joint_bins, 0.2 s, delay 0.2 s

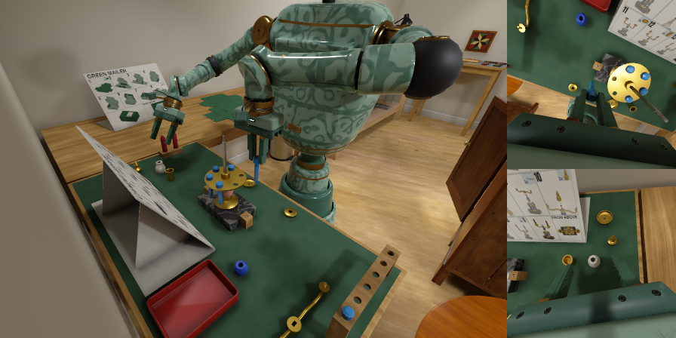R joints 22 62 -31 110 65 -63 -141, 504 -350 133, 57 15 -81, 25 -97 0, 68. L joints 97 31 -97 104 122 -101 -66, 448 111 236, -2 0 -100, 16 -99 -1, 20. Torso joints 353. Base. Camera 830 487 546, -59 -60 -54, -73 69 3

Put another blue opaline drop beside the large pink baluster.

128 128 128 128 128 128 128 159 123 111 133 123 126 121 94 0 128 128 128 128
